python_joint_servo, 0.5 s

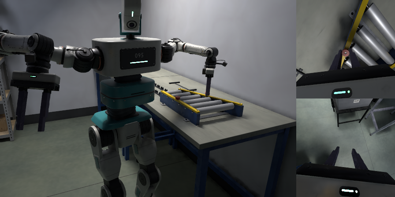R joints 51 112 -41 125 -94 81 55, 347 -526 217, 31 -29 -91, -57 -82 7, 52. L joints 86 133 -89 128 -89 87 34, 152 528 97, 0 0 -100, 63 -78 0, 29. Torso joints 384. Base. Camera 1059 -604 523, -77 56 -32, 58 81 1
right.servo_j([0.885, 1.957, -0.709, 2.186, -1.644, 1.406, 0.958])
right.gripper.move(0.052)
left.servo_j([1.501, 2.315, -1.555, 2.228, -1.554, 1.514, 0.593])
left.gripper.move(0.029)
torso.move(0.384)
base.move(0.000, 0.000, 0.000)

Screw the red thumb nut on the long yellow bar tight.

right.servo_j([0.885, 1.958, -0.712, 2.189, -1.645, 1.404, 0.960])
left.servo_j([1.509, 2.317, -1.560, 2.229, -1.558, 1.518, -0.509])
left.gripper.move(0.018)
